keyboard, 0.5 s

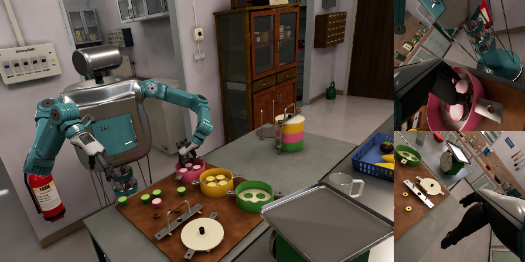R -368 413 737, -1 100 0, 77 0 -64, 96, tips 15 -12 123, 21 106 124, 4 106 125. L -121 669 1164, 0 100 0, 97 0 25, 24, tips 15 -19 124, 14 -72 126, 7 -45 63. Base. Camera 714, -4 38 92, 99 11 0

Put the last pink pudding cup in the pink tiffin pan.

L> a19 r39 s38 z9 thumb 0 6 0 index 0 -7 0 middle 0 1 6
